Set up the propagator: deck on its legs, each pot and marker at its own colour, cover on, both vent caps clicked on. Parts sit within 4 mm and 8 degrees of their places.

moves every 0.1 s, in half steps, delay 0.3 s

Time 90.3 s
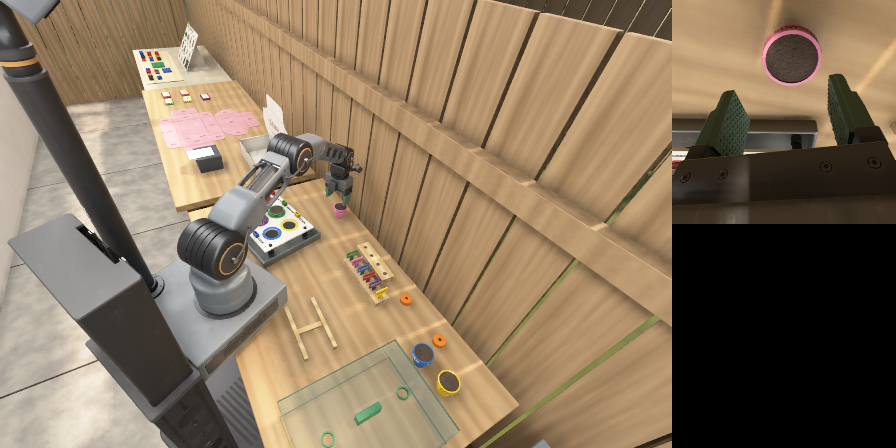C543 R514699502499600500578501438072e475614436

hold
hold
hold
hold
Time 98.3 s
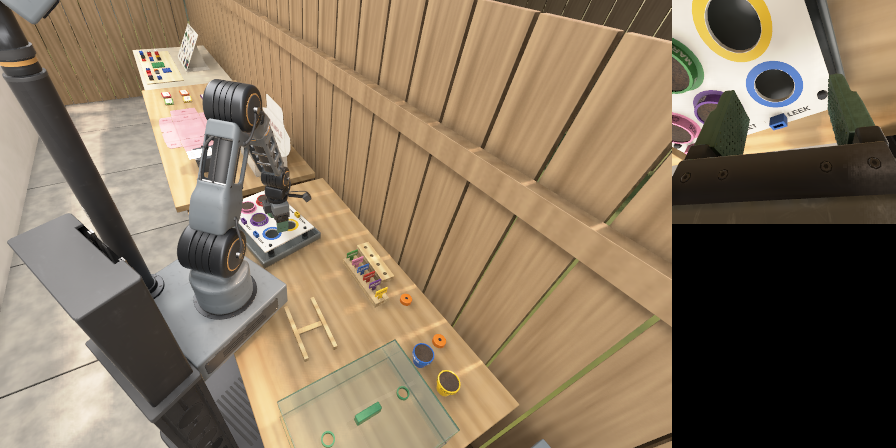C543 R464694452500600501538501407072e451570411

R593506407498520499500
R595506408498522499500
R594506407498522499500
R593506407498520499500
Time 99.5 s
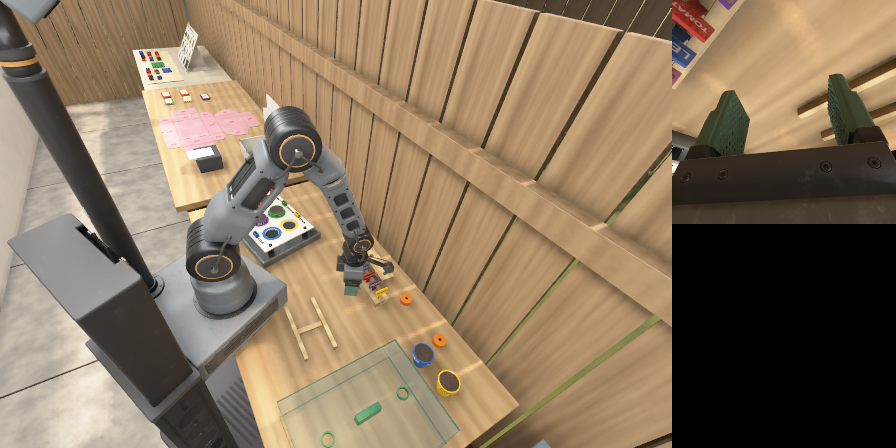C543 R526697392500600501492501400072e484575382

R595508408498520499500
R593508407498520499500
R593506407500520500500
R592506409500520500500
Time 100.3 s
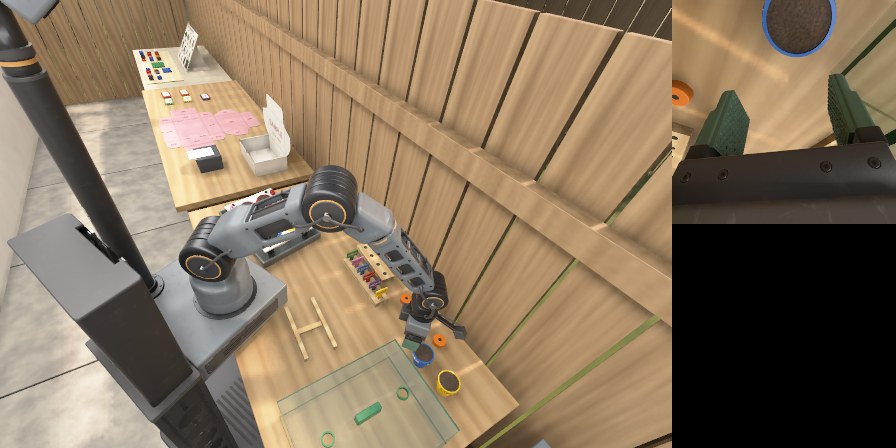C543 R566699354500600500463500407072e503594362

hold
hold
hold
R501522503
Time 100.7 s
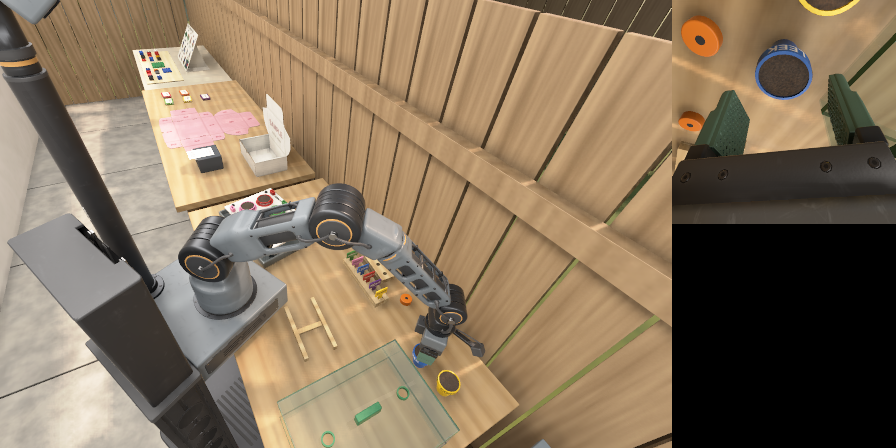C543 R571700349501600500460500408072e505598360

R499544502
R499552502
R500544500
R500526500
hold
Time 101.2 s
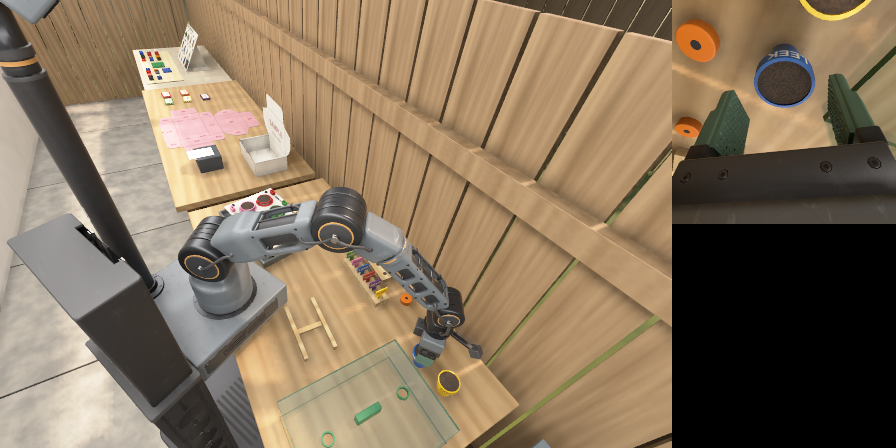C543 R571706349500600500460500408072e507603359

hold
R500498500500500500479
hold
R500500500
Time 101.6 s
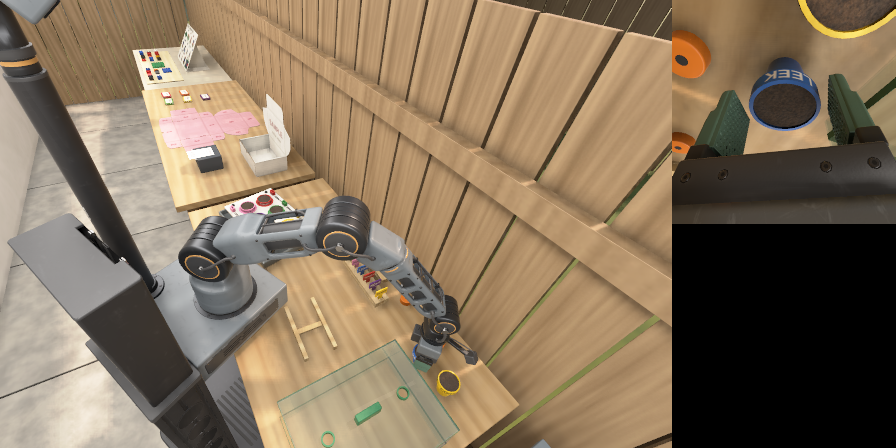C543 R571711349501600500460500408072e508605359

hold
hold
hold
R499496502
R499476502500500500494
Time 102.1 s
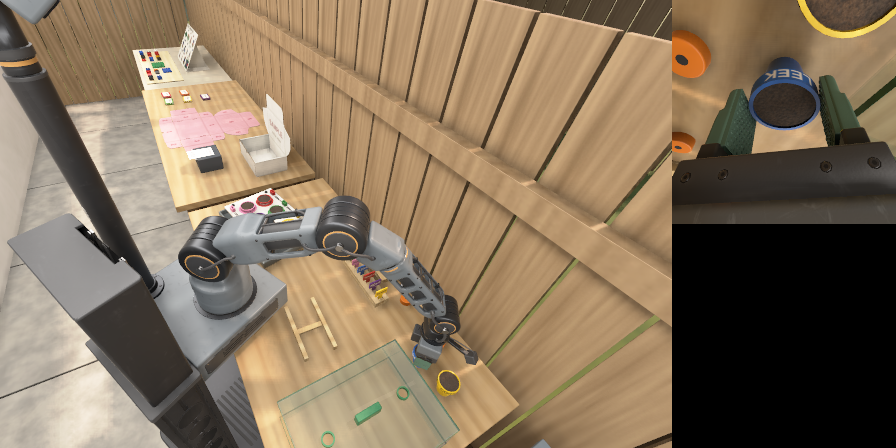C543 R571711349501600500460500408056e508605359

R494452506
R473446526500492500500
R448452551501486503500
R427466575499480502500
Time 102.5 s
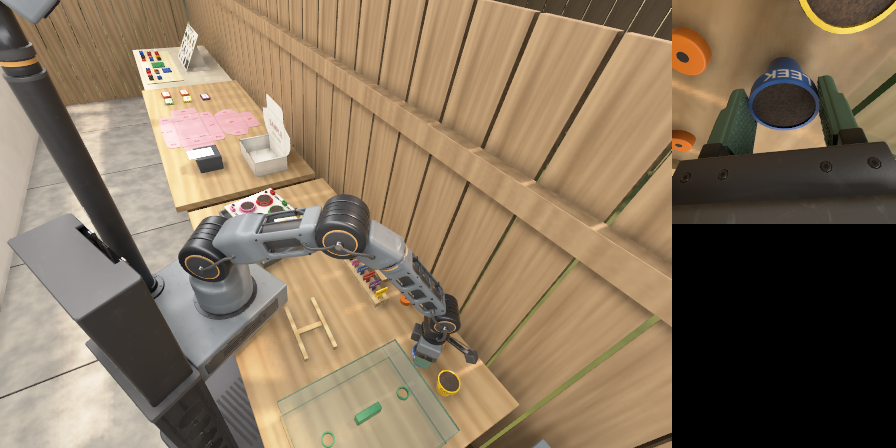C543 R571707350501600500460500408056e506601360

R413478590500476500500
R408488594502474501500
R405492595502472501500
R405494595500472500500
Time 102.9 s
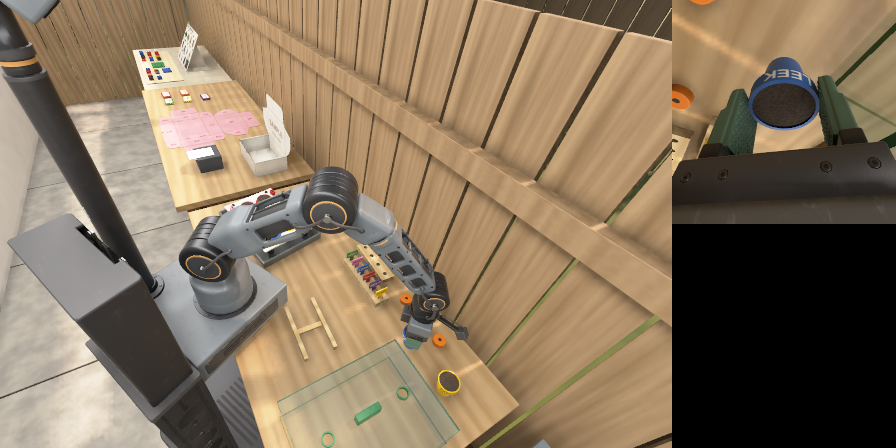C543 R558698362501600500471500404056e497586368

R407496596499474502500
R407496596501474503500
R407496596502472501500
R405494595502472501500
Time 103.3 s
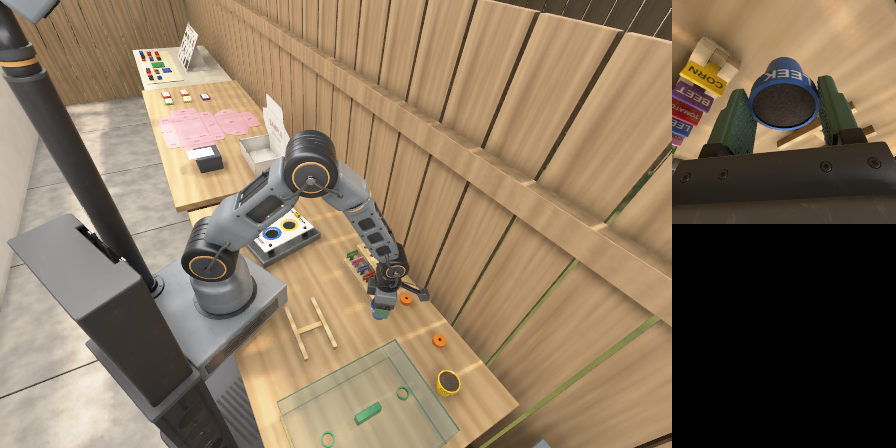C543 R537697382501600500491500400056e487576378

R405494595502474501500
R405496595502474501500
R404496594500472500500
R404494594500472500500
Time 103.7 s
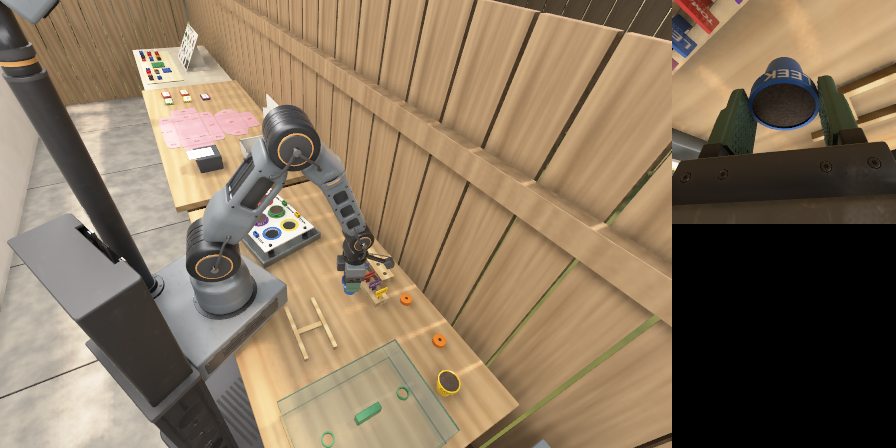C543 R516695403500600500512500401056e477571389

R404494594502474501500
R402494593501474503500
R402492593501474503500
R401490590502474501500
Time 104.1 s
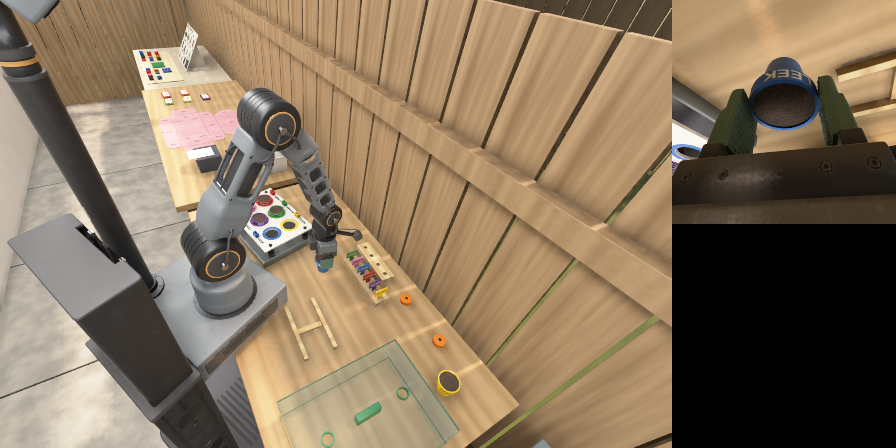C543 R495694423501600500532499405056e465568399

R401490587502472501500
R399494586502474501500
R404498582501476503500
R424508564501480503500
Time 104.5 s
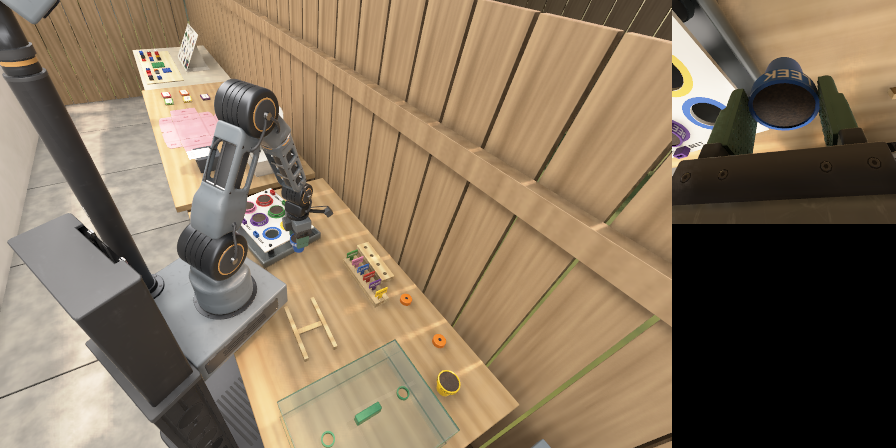C543 R473693442501600500550499413056e453568407

R448516543502486501500
R475514522
hold
hold
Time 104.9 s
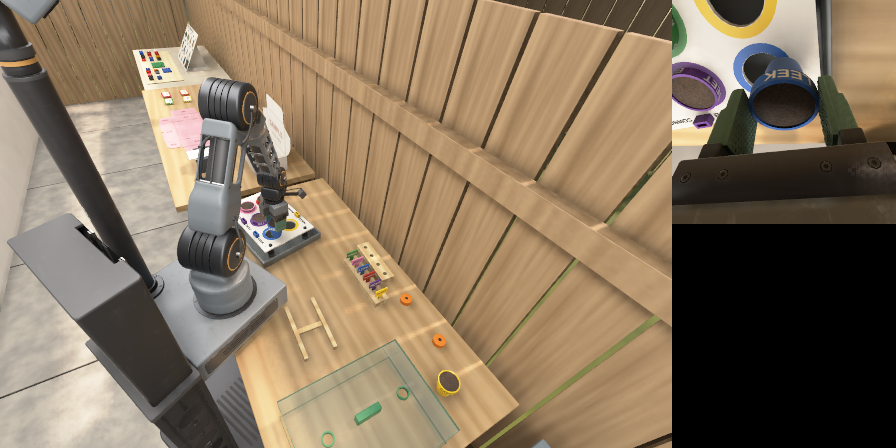C543 R454693456500600500564500423056e445571414

hold
R499512502
R499528502
R502536501
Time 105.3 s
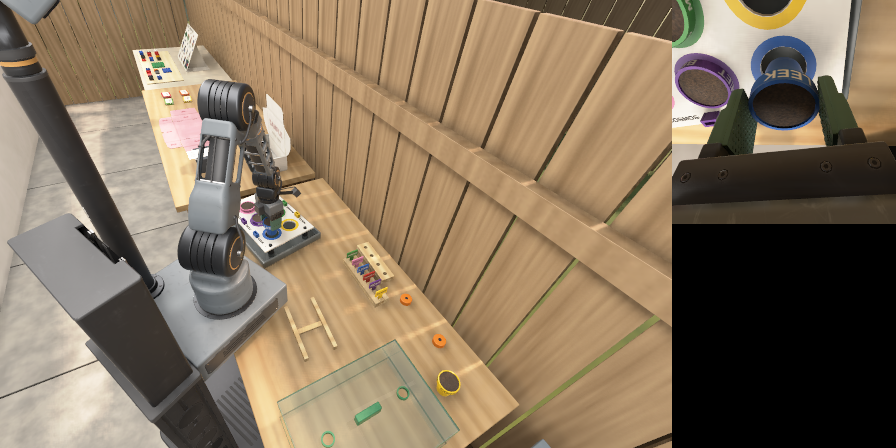C543 R452694458500600500565500424056e444572415

R502536501
R500534500
R500530500
R500516500
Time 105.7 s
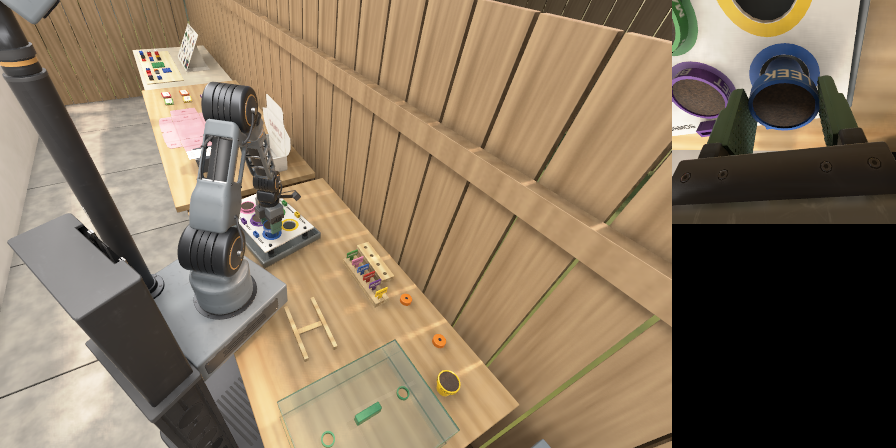C543 R452701458500600500565500424056e445576420

R500504500
hold
hold
R501500498500500500516
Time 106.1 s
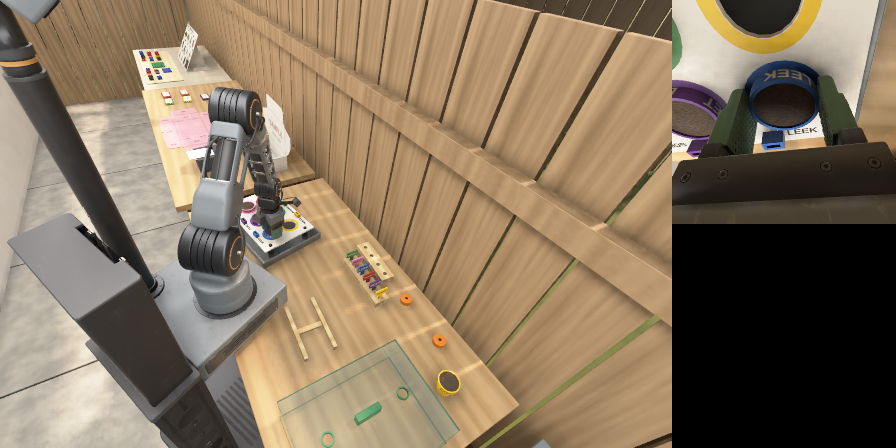C543 R452706458500600501565500424056e446579423

hold
hold
hold
hold
hold
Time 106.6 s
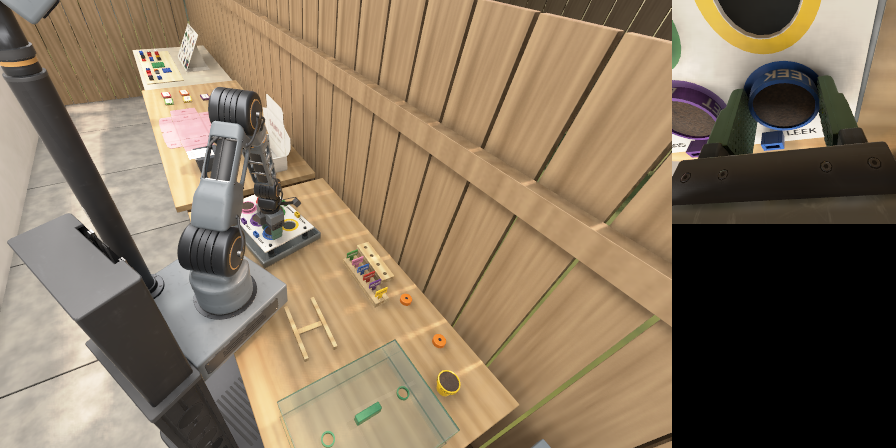C543 R452706458500600501565500424056e446579423

hold
hold
R504488498
R509466494500502500500
R530452474500506500500
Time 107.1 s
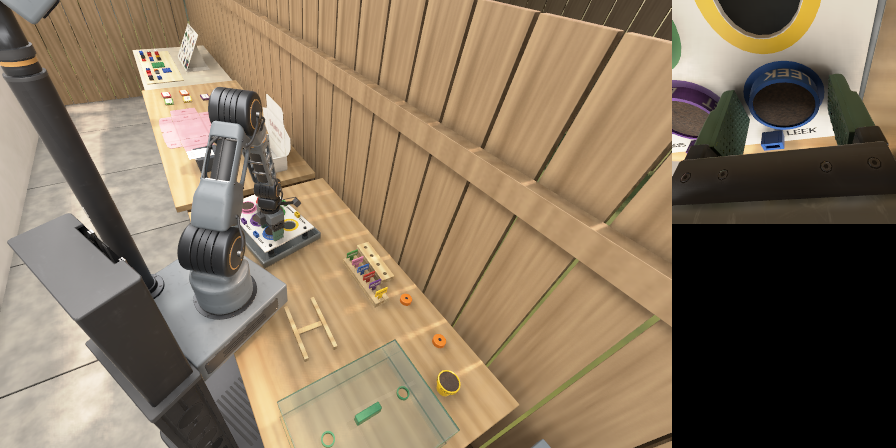C543 R452706458500600501565500424072e446579423

R562452448500514500500
R580462436500518500500
R581474435500518500500
R566484444498516499500
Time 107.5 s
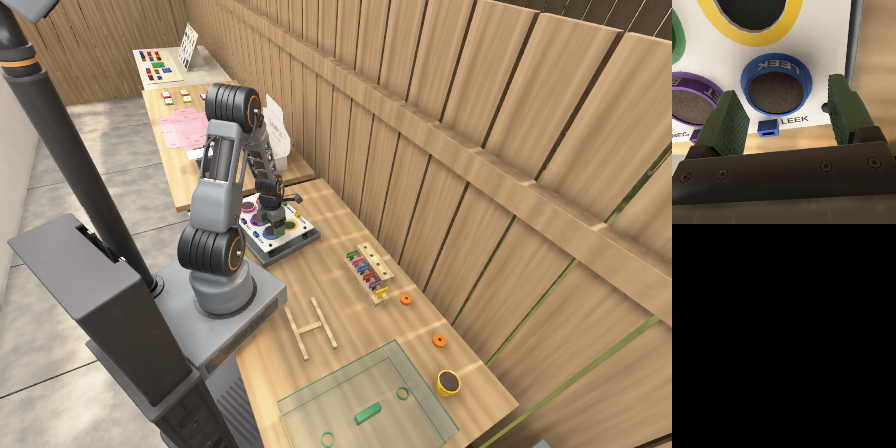C543 R457698454500600501562500422072e449572414

R548492459498512499500
R547494461498510499500
R563492447498514499500
R577490430500518500500
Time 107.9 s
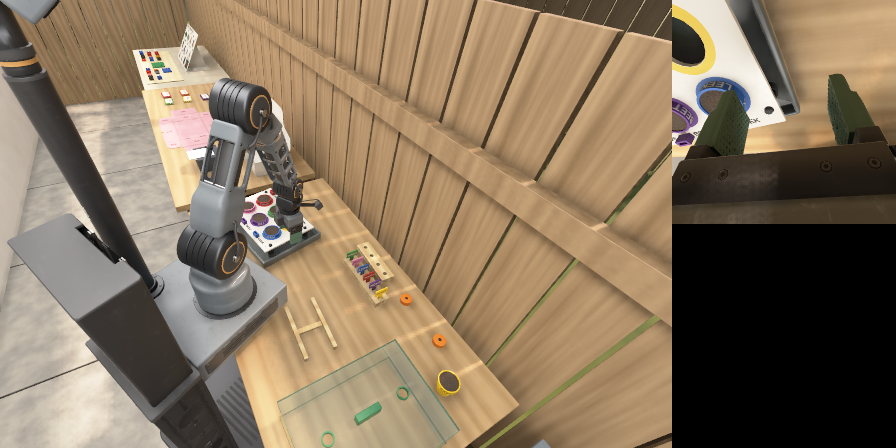C543 R473693441500600501551501414072e455568405

R589488418500520500500
R595488412498522499500
R594490410498524499500
R592492409498524499500
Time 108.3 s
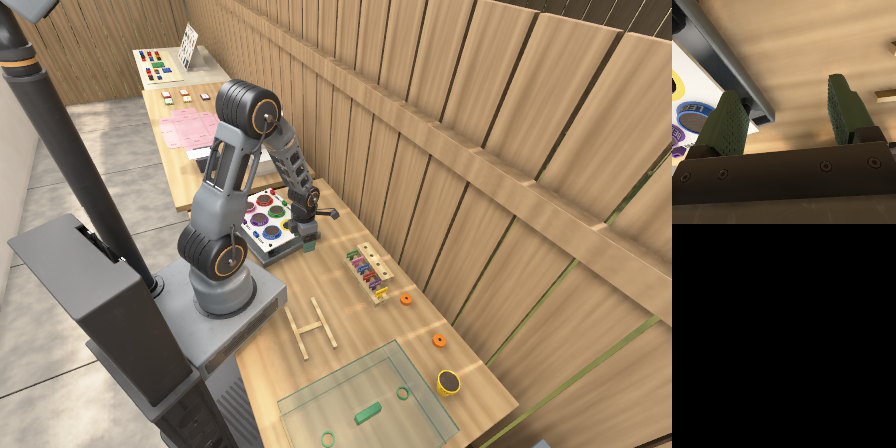C543 R488691429500600501541501409072e462566397

R593492407498522499500
R593492404498522499500
R592492406498524499500
R592494406498524499500
